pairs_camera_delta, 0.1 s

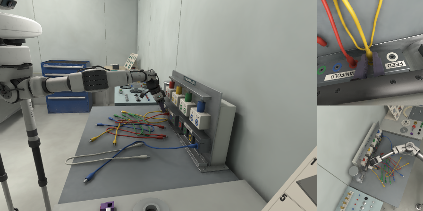R 28 27 1096, 36 86 36, -21 -30 93, 13. Base. Camera 1240, 5 -95 -32

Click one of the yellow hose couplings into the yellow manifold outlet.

position x=+0 y=-1 z=+0 rotation rx=+0.2 ry=-0.2 rz=-0.9 grip=-13 | base forward=+0 left=+0 turn_left=+0.0
